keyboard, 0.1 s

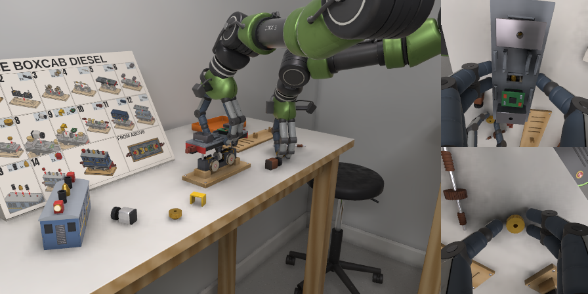R 167 333 987, 0 100 -5, 18 -5 -98, 30, tips 0 -24 146, 12 23 147, -12 23 147. L 0 258 867, 2 100 -1, -78 2 63, 49, tips 0 34 145, 12 -33 146, -12 -33 146. Base. Camera 351, 1 31 95, 100 -2 0

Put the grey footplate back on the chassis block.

L> a1 f3 s1 x15
